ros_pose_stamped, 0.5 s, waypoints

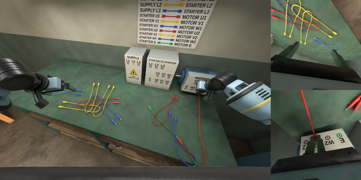R 602 -437 895, 48 -14 -87, 28 96 0, 10. L 498 379 1008, 49 10 -86, -21 98 0, 110. Base. Head 0 46. Camera 179 0 1347, 70 0 -72, 0 -100 0
right_pose: {position: {x: 0.6022, y: -0.4370, z: 0.8948}, orientation: {x: 0.139, y: 0.956, z: -0.036, w: 0.255}}
right_gripper: {position: 0.0104}
left_pose: {position: {x: 0.4983, y: 0.3795, z: 1.0076}, orientation: {x: -0.103, y: 0.960, z: 0.026, w: 0.260}}
left_gripper: {position: 0.1100}
base: {forward: 0.0000, left: 0.0000, turn_left: 0.000}
head: {pan: 0.000, tilt: 0.801}

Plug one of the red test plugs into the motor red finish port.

right_pose: {position: {x: 0.6022, y: -0.4370, z: 0.8968}, orientation: {x: 0.135, y: 0.957, z: -0.035, w: 0.254}}
right_gripper: {position: 0.0264}
left_pose: {position: {x: 0.4979, y: 0.3798, z: 1.0077}, orientation: {x: -0.103, y: 0.961, z: 0.025, w: 0.256}}
base: {forward: -0.0005, left: 0.0003, turn_left: 0.000}
